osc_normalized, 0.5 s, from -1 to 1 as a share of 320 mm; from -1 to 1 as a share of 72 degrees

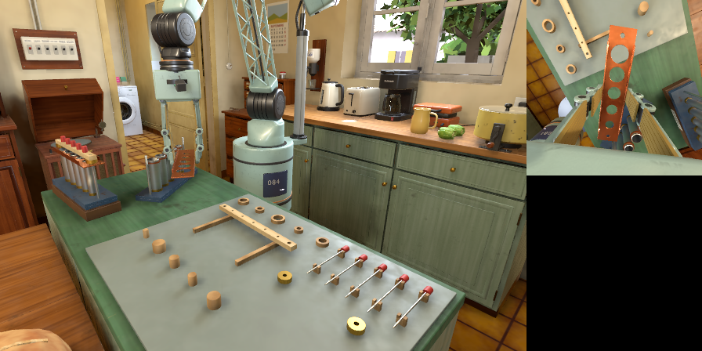R 410 -457 165, 2 0 -100, -26 -96 0, 57. Base. Camera 1318 -637 426, -85 41 -34, 44 90 0

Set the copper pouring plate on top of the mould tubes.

[-0.361, -0.041, 0.057, 0.004, 0.002, -0.186, 0.45, 0.000, 0.000, 0.000]
